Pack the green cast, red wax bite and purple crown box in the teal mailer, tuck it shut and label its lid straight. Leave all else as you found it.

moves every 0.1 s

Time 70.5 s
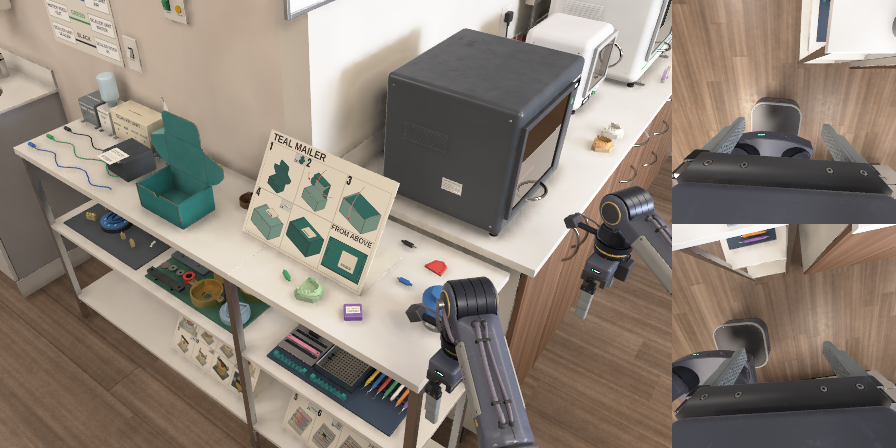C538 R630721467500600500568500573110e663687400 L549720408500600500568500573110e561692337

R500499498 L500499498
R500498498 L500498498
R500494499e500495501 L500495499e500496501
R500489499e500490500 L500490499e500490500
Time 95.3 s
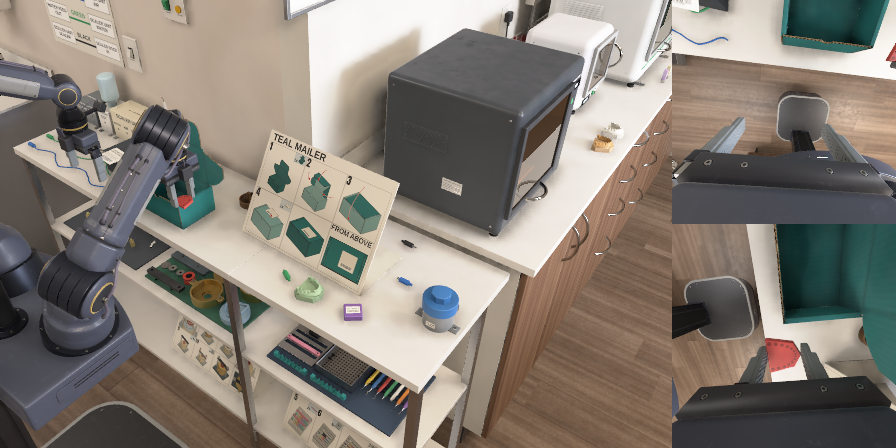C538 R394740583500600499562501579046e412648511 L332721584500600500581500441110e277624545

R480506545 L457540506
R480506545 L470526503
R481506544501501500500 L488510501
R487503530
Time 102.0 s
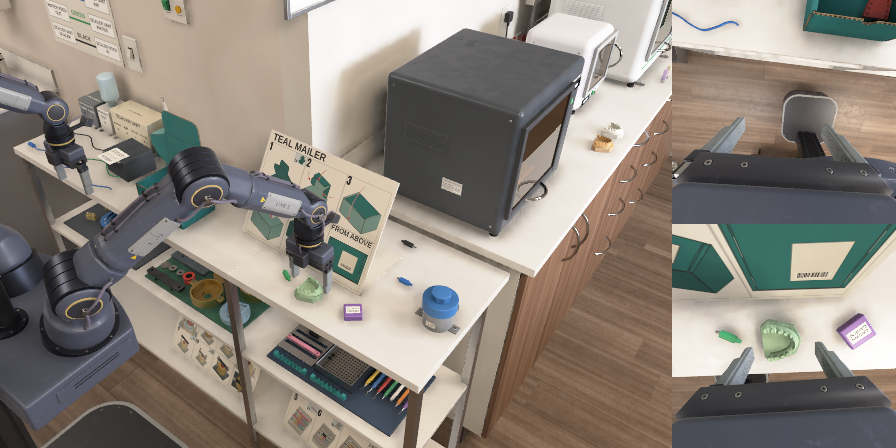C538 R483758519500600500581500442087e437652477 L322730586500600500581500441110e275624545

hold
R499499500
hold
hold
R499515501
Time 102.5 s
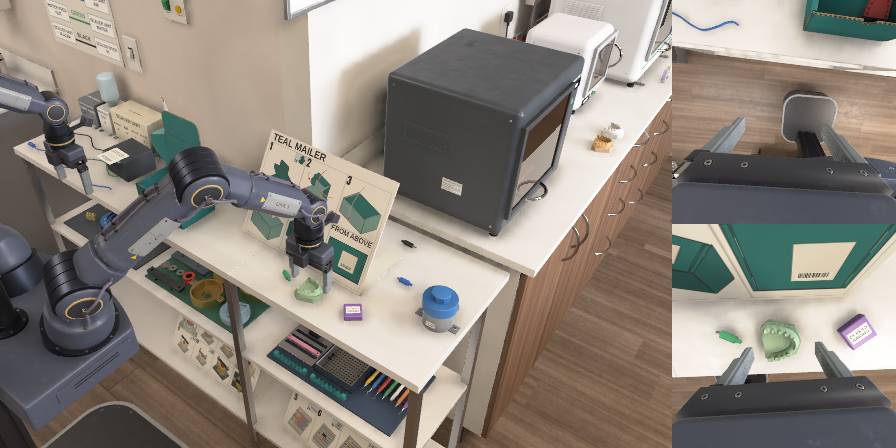C538 R483759520500600501581500442087e437652477 L322730586500600500581500441110e275624545

R500528503
R500524502499500500500e510516506
R500511500
R499504500
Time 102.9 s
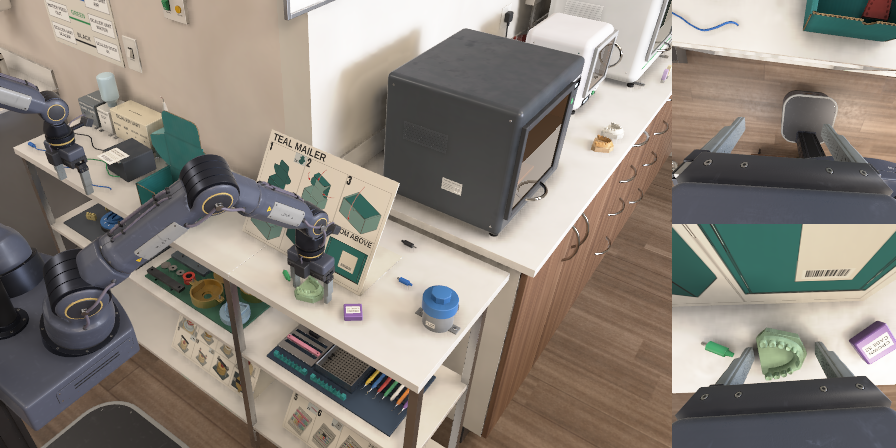C538 R484768520500600500581500442087e440658480 L323730586500600500581500441110e275624545

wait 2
R499499499500500500460
R499499499500500500460
R499499500500500500460
R499499500
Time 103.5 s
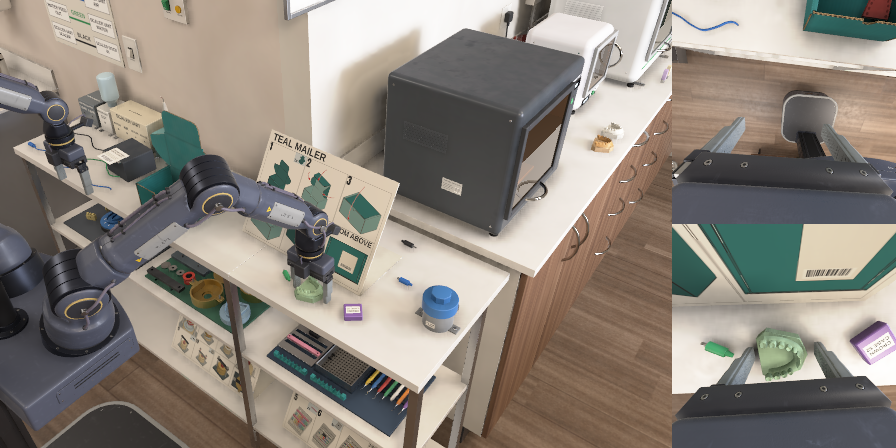C538 R484768520500600499581500442077e440658480 L322730586500600500581500441110e275624545

R499499500500500500460
R499499499500500500460
R499499499501500500490
R499499499501500500490
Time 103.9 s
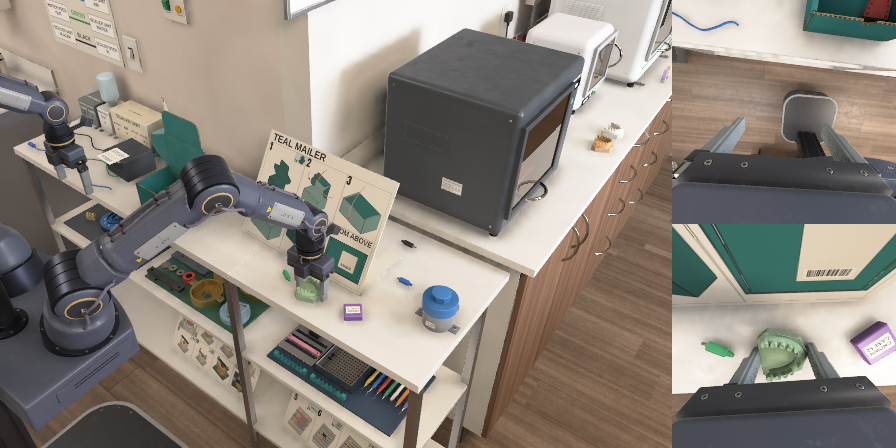C538 R483768520500600500581500442064e440658480 L322730586500600500581500441110e275624545

R499499500500500500490
hold
hold
R500499499
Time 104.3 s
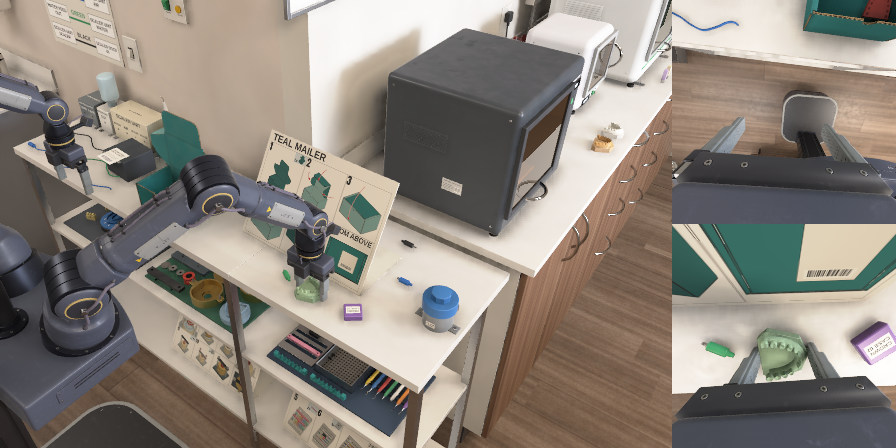C538 R483768520500600500581500442064e440658480 L322730586500600500581500441110e275624545

hold
hold
hold
R498484500
R496469502500498499500
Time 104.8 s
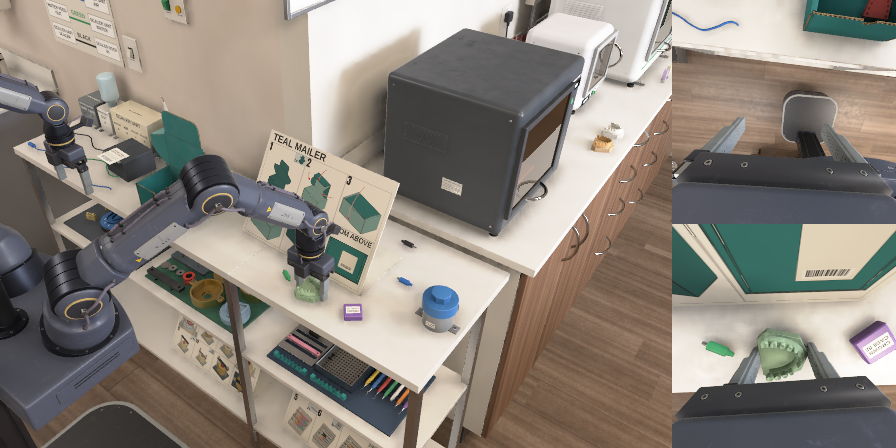C538 R483767520499600500581500442064e440657479 L323730586500600500581500441110e275624545

R484466510500493499500
R471474519500487500500
R463481526500482501500
R460488529500480501500
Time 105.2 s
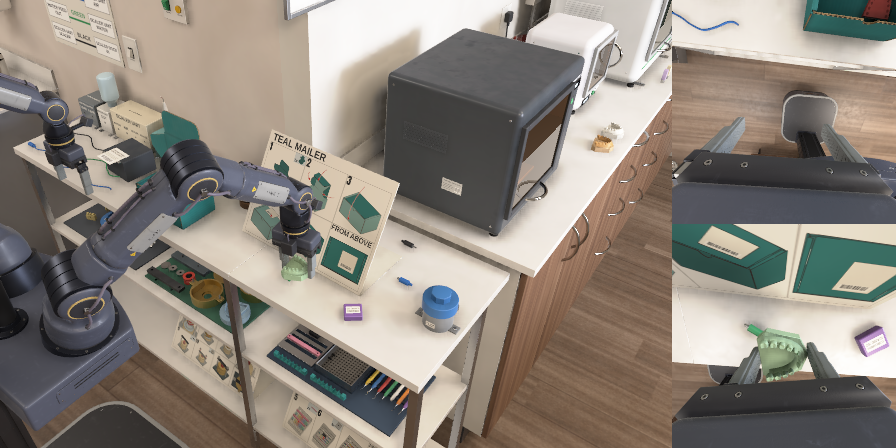C538 R473754528500600500590500457064e433648479 L322730586500600500581500441110e275624545

R458491532500478500500
R458491533500477500500
R458491534500476500500
R458492534500477500500
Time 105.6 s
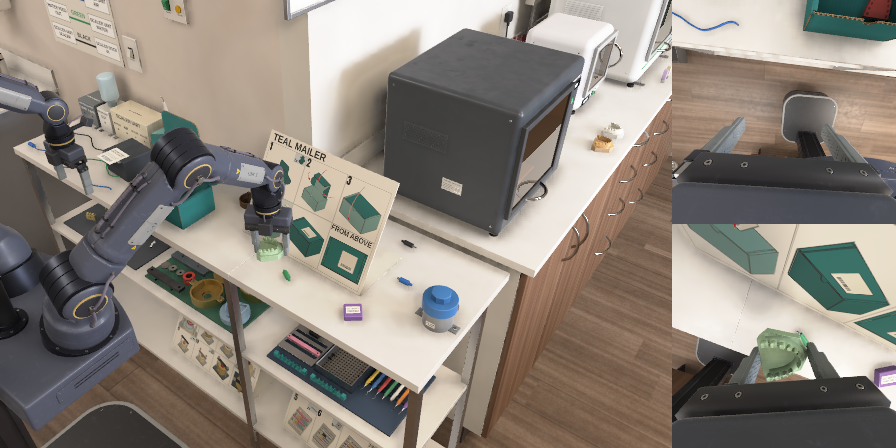C538 R455751543500600500600500491064e429646485 L322730586500600500581500441110e275624545

R459492533500478500500
R460492533500479500500
R459491533500480500500
R458491533500481501500
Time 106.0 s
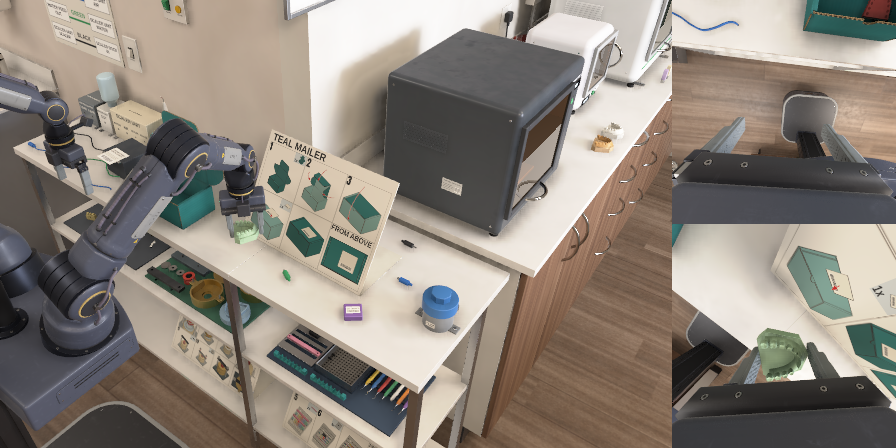C538 R440748556500600500598500519064e425646493 L322730586500600500581500441110e275624545

R458491532500483500500
R458492532501484500500
R458491532501485500500
R458491532500486500500e489509525
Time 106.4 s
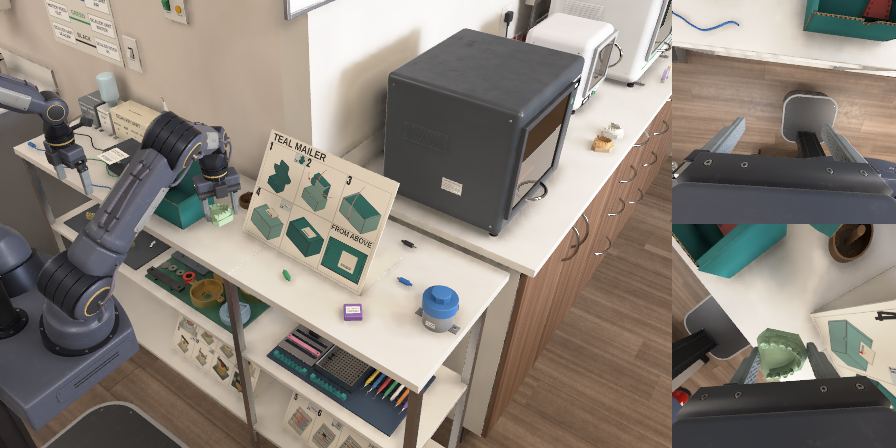C538 R420744572500600500589500546064e419647503 L322730586500600500581500441110e275624545

R458492531500488500500
R459492530500489500500
R457492531500489501500
R458493532501490500500
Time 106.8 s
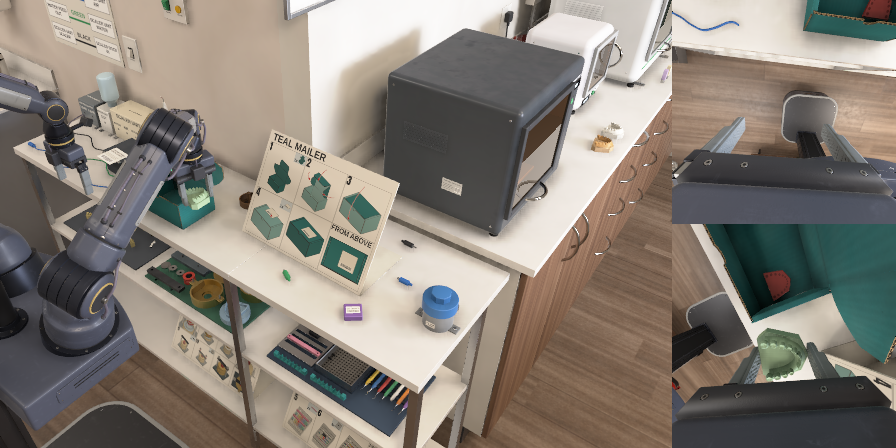C538 R402741586500600499579500561064e412652515 L322730586500600500581500441110e275624545

R458495533501491500500
R459496533501491500500
R461498533500491500500
R461499535500492500500
